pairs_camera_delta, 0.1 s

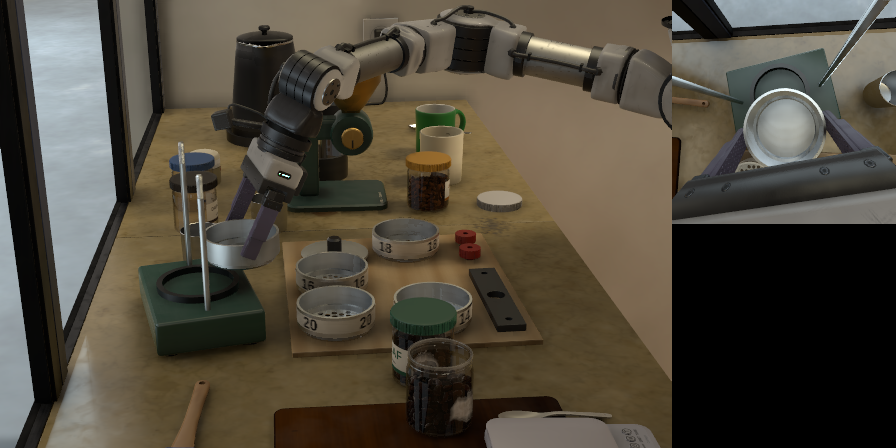R -125 14 1405, -41 89 20, -28 -34 90, 101. Base. Camera 620, -2 -94 -35

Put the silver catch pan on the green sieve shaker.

position x=-6 y=+3 z=-1 rotation rx=+0.0 ry=-0.2 rz=+0.3 grip=-10
